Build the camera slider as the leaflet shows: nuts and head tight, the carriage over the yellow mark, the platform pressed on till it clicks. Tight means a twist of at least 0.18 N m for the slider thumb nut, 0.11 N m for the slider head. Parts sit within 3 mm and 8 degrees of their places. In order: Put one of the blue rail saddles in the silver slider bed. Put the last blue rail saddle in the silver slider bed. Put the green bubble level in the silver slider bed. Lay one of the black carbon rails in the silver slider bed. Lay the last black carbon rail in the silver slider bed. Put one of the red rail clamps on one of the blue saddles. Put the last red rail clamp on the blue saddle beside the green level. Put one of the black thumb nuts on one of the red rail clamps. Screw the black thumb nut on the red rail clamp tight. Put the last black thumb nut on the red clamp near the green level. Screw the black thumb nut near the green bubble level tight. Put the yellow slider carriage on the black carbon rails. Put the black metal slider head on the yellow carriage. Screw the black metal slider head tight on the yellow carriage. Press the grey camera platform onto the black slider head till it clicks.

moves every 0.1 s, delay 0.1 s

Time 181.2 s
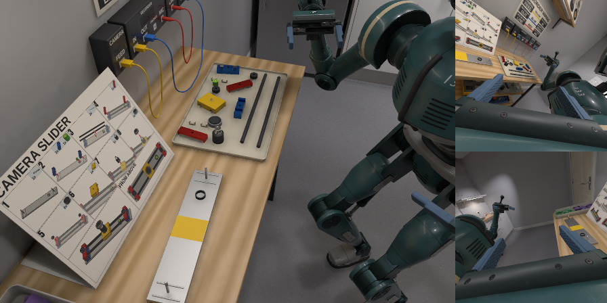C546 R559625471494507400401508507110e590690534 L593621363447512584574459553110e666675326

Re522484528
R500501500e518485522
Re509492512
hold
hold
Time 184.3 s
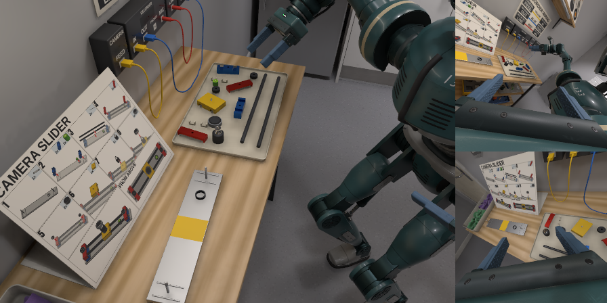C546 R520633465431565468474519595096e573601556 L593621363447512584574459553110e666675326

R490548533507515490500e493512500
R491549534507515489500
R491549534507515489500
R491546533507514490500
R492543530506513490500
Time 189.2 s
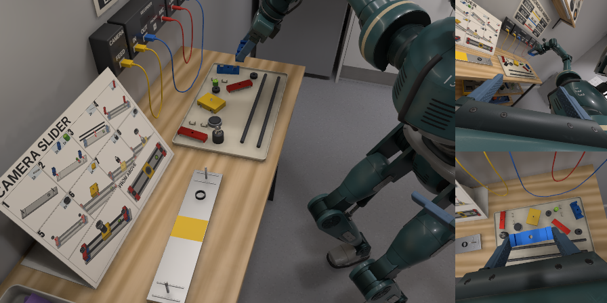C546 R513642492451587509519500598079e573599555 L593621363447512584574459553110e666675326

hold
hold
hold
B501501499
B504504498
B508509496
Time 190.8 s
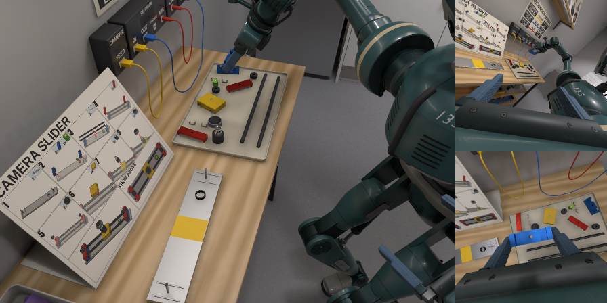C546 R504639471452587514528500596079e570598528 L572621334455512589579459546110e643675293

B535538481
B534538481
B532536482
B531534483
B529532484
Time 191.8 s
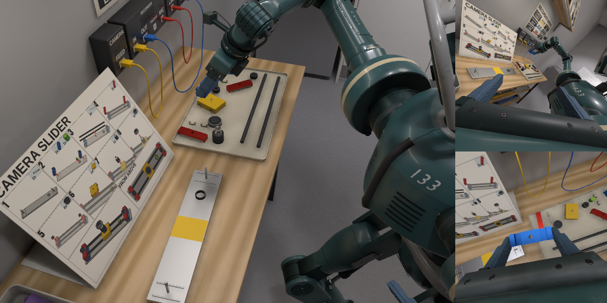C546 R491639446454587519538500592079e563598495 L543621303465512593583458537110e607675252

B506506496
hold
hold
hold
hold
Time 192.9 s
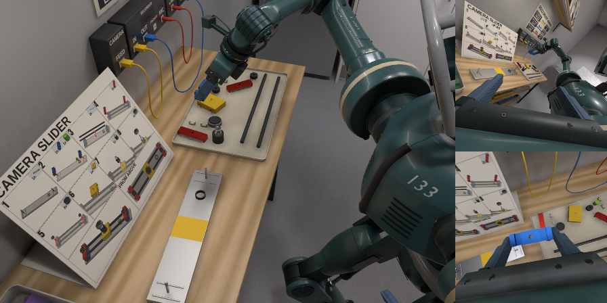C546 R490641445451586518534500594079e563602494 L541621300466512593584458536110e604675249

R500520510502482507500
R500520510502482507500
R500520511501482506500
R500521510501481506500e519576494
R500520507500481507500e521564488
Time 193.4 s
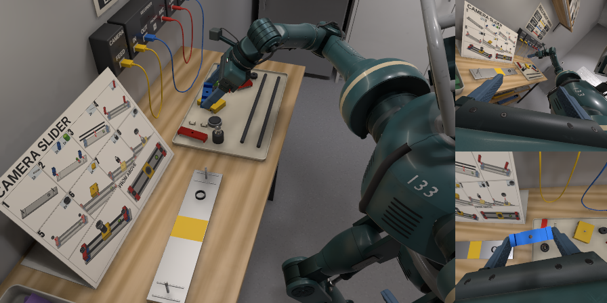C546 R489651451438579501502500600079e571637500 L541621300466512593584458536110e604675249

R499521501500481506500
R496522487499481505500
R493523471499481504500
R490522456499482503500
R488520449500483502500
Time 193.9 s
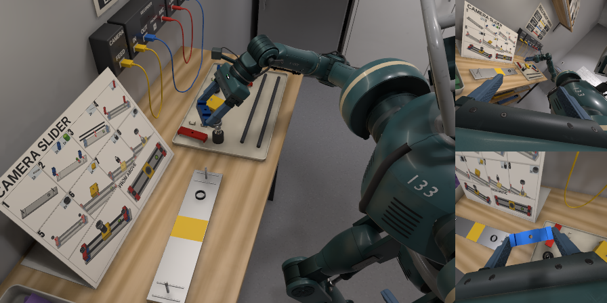C546 R488662447434572478469500595079e579659495 L541621300466512593584459536110e604675249

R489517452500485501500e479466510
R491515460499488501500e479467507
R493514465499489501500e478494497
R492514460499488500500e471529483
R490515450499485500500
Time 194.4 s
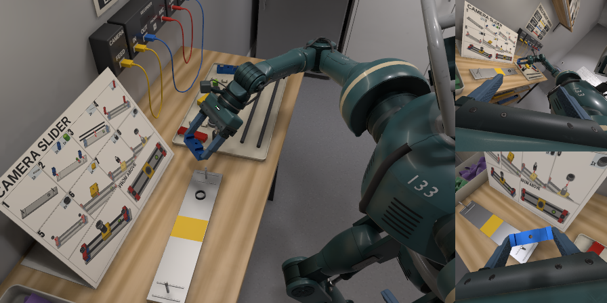C546 R483672422441570460444499583079e568648497 L541621300466512593584459536110e604675249

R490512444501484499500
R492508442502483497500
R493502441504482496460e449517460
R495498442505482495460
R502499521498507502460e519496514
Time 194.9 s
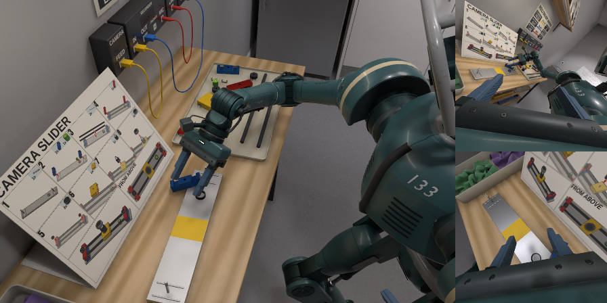C546 R479676393458574447421500562060e546666479 L541621300466512593584459536110e604675249

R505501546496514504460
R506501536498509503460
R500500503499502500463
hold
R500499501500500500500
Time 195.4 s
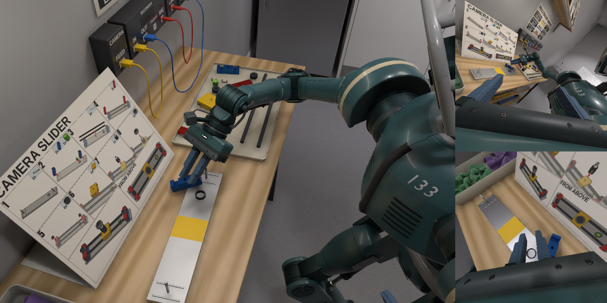C546 R479676401452572449428500569019e551665482 L540621300466512593584458536110e604675249

hold
R500500500
R500500501500502500540
R499498502501506500540
R498497503502510500540
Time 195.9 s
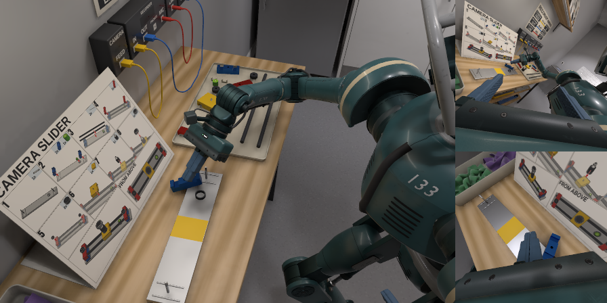C546 R479676401451572450429500570004e551665482 L541621300466512593584459536110e604675249

R497498504502514500540
R497499505503518499540
R497500505503520499540
R497500505503520499540
R497500506503519498540
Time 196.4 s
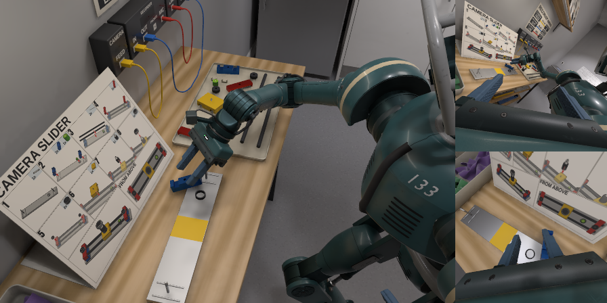C546 R478675403441574467449498586044e547667478 L541621300466512593584459536110e604675249

R497500506503519498533
R498500506503520498500
R498500506503520498500e482497486
R498500506502520498500e480488491
R498501506502520498500e480483494
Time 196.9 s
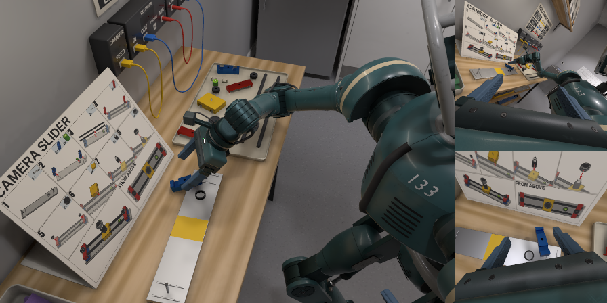C546 R476675407437577495485494599086e539669470 L541621300466512593584459536110e604675249

R499501506502520497500e480482492
R500500506502519497500e481482491
R500500505502519497500e481482489
R500500505502519497500e482482490
R500500506501520497500e483478491
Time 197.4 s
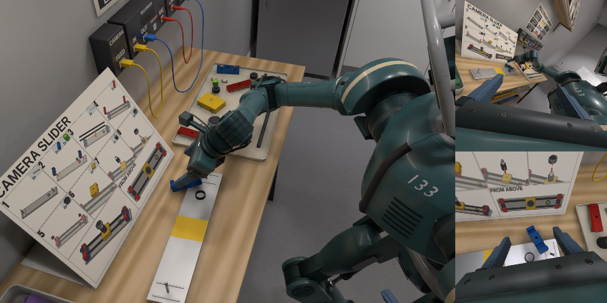C546 R476676409443580518516490598086e529660466 L541621300466512593584459536110e604675249

R500500505501520497500e483469495
R500500505500519497500e483461495
R500500505500519496500e485462495
R501500506500520496500e487466492
R501500505500520496500e489469491
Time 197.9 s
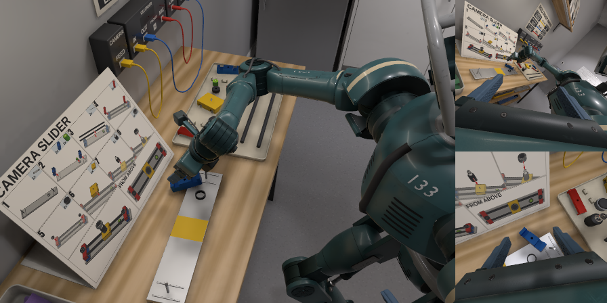C546 R476676412457582537548486586086e521644463 L541621300466512593584459536110e604675249

R501500504500520497500e491474491
R501500503499520497500e492480489
R501500503499520496500e493482489
R501500503499519496500e494482490
R502500503499519497500e495484491
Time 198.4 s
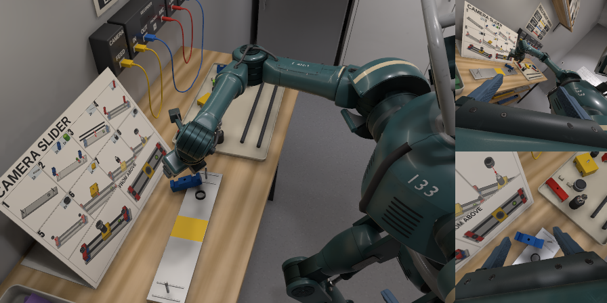C546 R476676414479585549575482564086e516632457 L541621300466512593584459536110e604675249

R502500502499519497500e496485491 Le501499500
R501500502498520497500e496484490
R501502502498519497500e498485493
R501503502498519497500e498488493
R501506502498517497500e497492492
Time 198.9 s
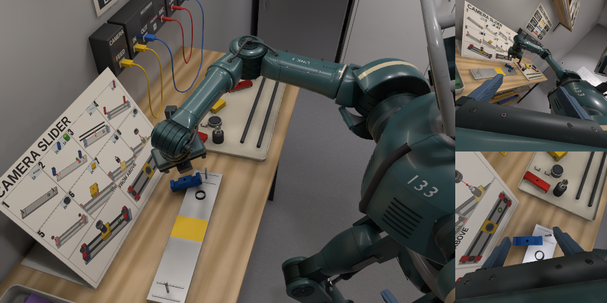C546 R477676415504586551592477532086e514623453 L541621300466512593584459536110e604675249

R501510501498513498500e498493494
R501512501499508499500e498496495
R500507500
hold
hold
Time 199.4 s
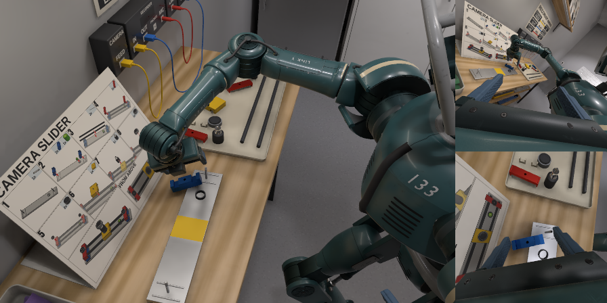C546 R478680416515587548595475516086e513620450 L541621300466512593584459536110e604675249

hold
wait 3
R496509494499500500500e498498493
R494518489498500501500e496499488
R496523490498500501500e497503491
R501524496
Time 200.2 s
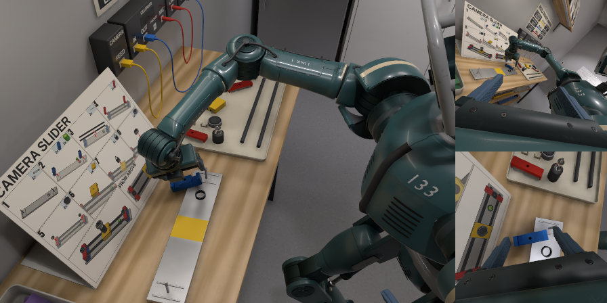C546 R476684413514587546595475517086e512620447 L541621300466512593584459536110e604675249

R503520500
R503514501
R502507500
hold
hold
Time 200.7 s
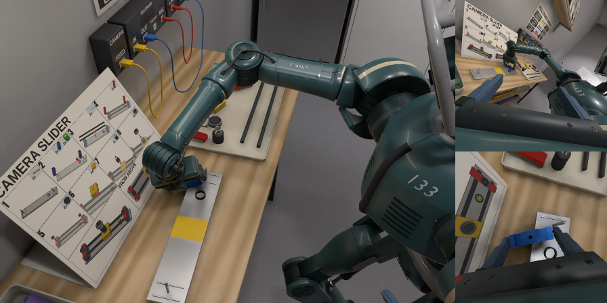C546 R477693412514588545596476517086e512624447 L541621300466512593584459536110e604675249

R500500500500499500460
R500500500500499500460
R500499500500500500460
R500499500500500500490
R500499500500500500490
R500500500500500500490
hold
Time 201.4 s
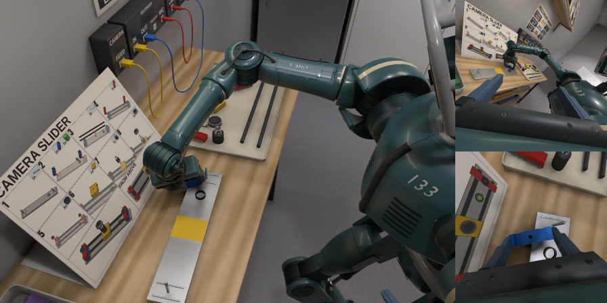C546 R477693412514588545596476517079e512623447 L541621300466512593584459536110e604675249

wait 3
R500487500
R500473500
R499463499500499501500e503475501
R499463497500497500500e504472499
R498470493500492501500e502479496
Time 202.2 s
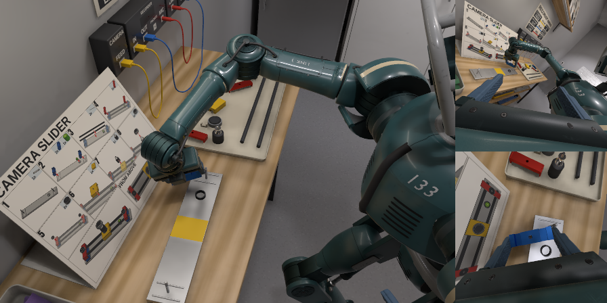C546 R477686413513588545596476518079e513618448 L541621300466512593584459536110e604675249

R498480489500486501500e501488496
R497490487500482501500e500492495
R496495485500481501500
R496499485500481502500
R497500485500480502500
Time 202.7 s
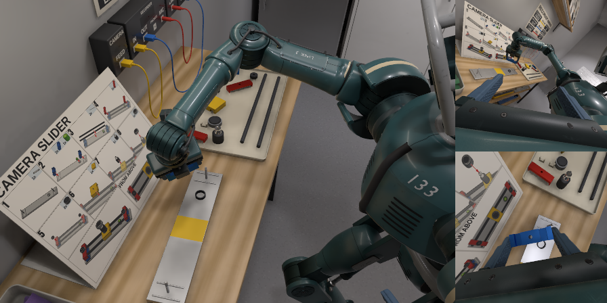C546 R476674407500588547589478541079e513611445 L541621300466512593584459536110e604675249

R497499485500480502500
R496499484499480502500
R496500484499480502500
R497500484499480502500
R497500483499480502500
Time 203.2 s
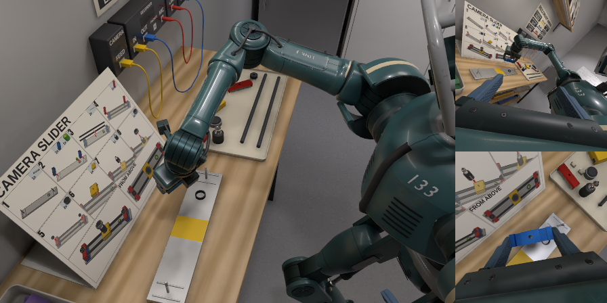C546 R474674399480588542569482570079e513610444 L541621300466512593584459536110e604675249

R497500483499480501500
R497500483499480501500
R498499483499480501500
R498499483499481501500
R497500483499480502500
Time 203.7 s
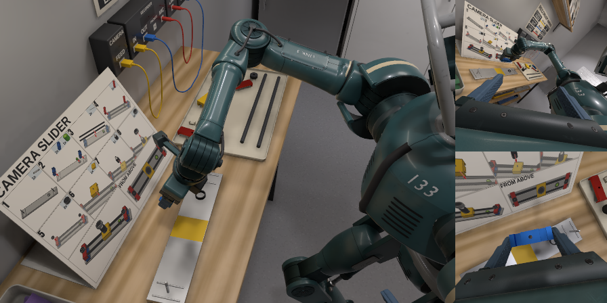C546 R473674390465588531540485590079e513609444 L541621300466512593584458536110e604675249

R498500483498480501500
R498500483498480501500
R498500483498481501500
R499500482498480501500
R499499482498480501500
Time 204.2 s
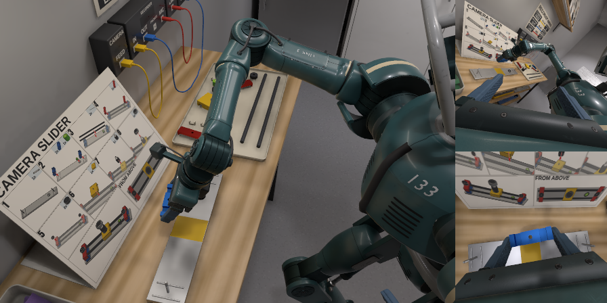C546 R472675382455588514507488599079e514610446 L541621300466512593584459536110e604675249

R499499483499480501500
R499500483499480500500
R499500482498480500500
R500500482498481500500
R500500483498480500500
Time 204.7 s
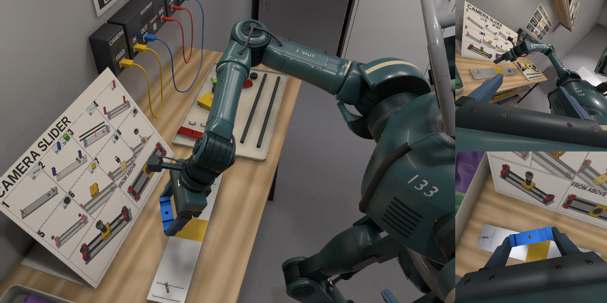C546 R472674373453588496474491596079e514611448 L541621300466512593584459536110e604675249

R500500483498480500500
R500499483498480500500
R500499483498481500500
R501500483498480500500
R501501483498480500500
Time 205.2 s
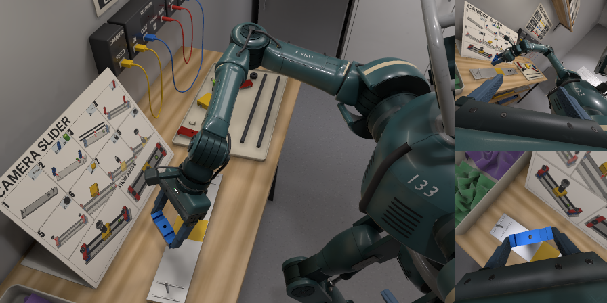C546 R472674364458588477442494581079e514614449 L541621300466512593584459536110e604675249

R501500483498480499500
R502499483499481499500
R502500484499481499500
R501500484498480500500
R502501484498480499500
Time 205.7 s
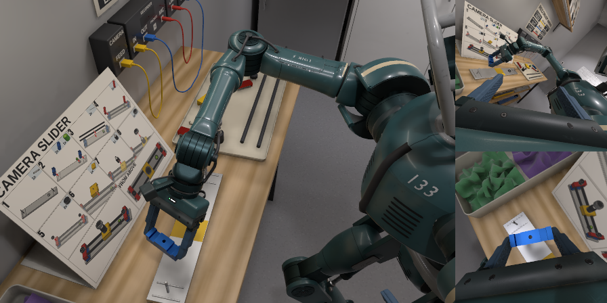C546 R473674355470587461417497556079e513618448 L541621300466512593584459536110e604675249

R502501484499480499500
R502504486499482499500
R502508489499486500500
R501511493500490500500
R501507496500495500500
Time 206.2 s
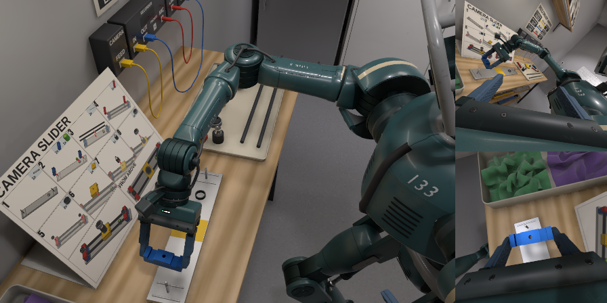C546 R474676347488586450403500523079e511624443 L541621300466512593584459536110e604675249

hold
hold
hold
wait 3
R500500499
R500500497
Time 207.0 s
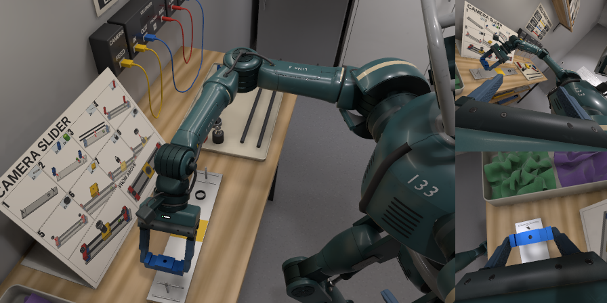C546 R474678346490586450402500519079e511625442 L541621300466512593584459536110e604675249

R500500494
R500500494
R500501494
R501501494
R501500494
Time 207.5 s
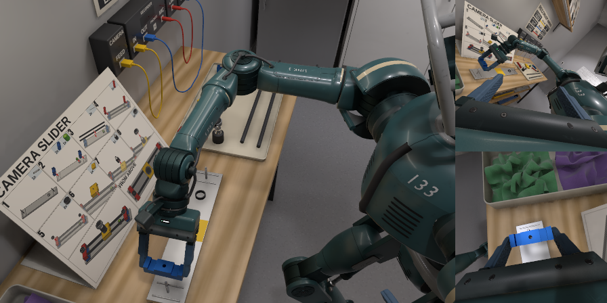C546 R474678343490586450402500519079e510625440 L541621300466512593584459536110e604675249

R501500494
R500500494
R500500494500499500500
R500500494
R501502495
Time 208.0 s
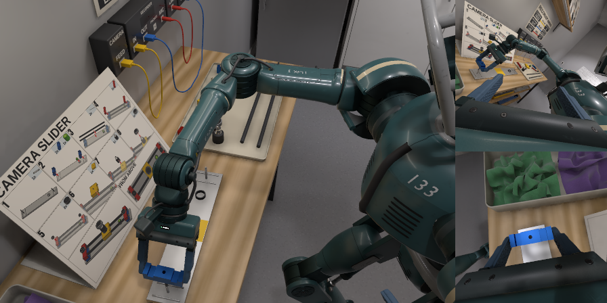C546 R475678340491586450402500518079e509625437 L541621300466512593584459536110e604675249

R501504498
R500505500
R500505500
R500505500e500497499
R500504500e500499500
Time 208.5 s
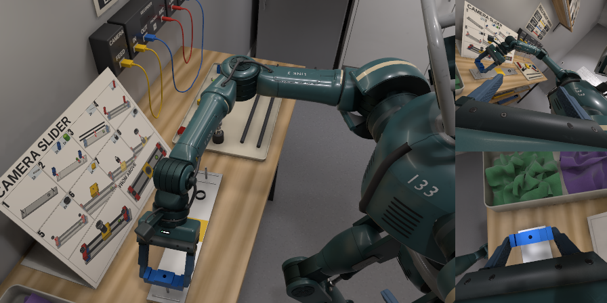C546 R475681339491586450402500518079e509627436 L541621300466512593584459536110e604675249

R500504500e500502500
R500505500e500503500
R500506500
R500504500
R500505500
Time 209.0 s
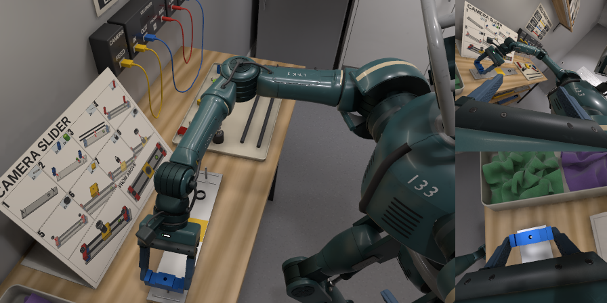C546 R475683339491586450402500518079e509627436 L541621300466512593584458536110e604675249

R500505500
R500505500
R500504500
R500505500
R500505500
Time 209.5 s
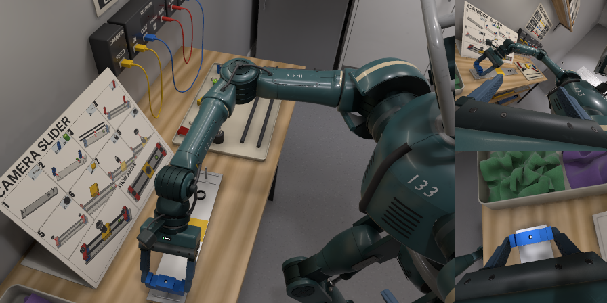C546 R475686339491586450402500518079e509628436 L541621300466512593584459536110e604675249

R500505501
R500505500
R500505500
R500505500
R500504500
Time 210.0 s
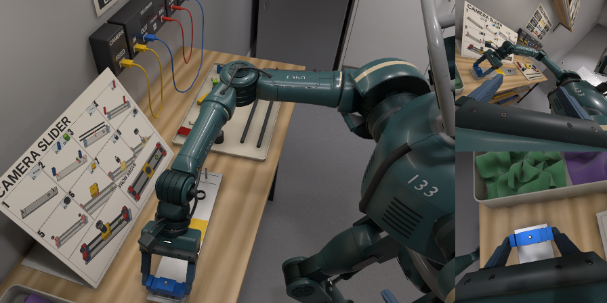C546 R475689339491586450402500518079e509630435 L541621300466512593584459536110e604675249

R500505500
R500505500
R500506501
R500505501
R500505501
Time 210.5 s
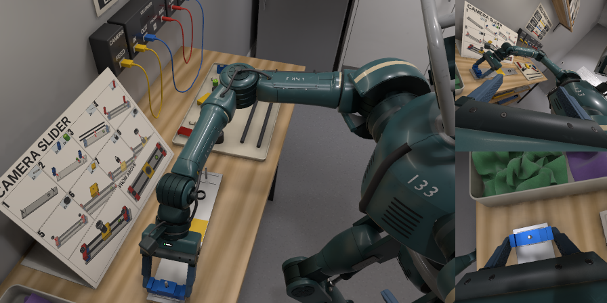C546 R475691339491586450402500518079e509631435 L541621300466512593584459536110e604675249

R500505500
R500507500
R500500500
hold
hold
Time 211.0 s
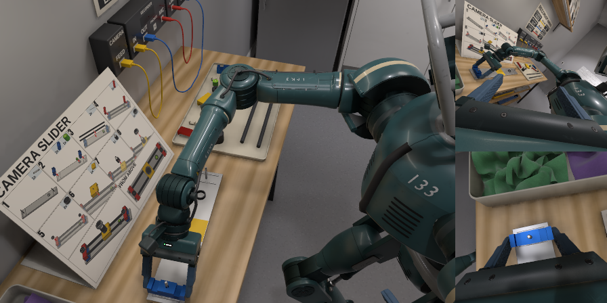C546 R475692339491586449402501518079e509632435 L541621300466512593584459536110e604675249

hold
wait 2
R500500500500500500514
R500500500500500500513
hold
hold
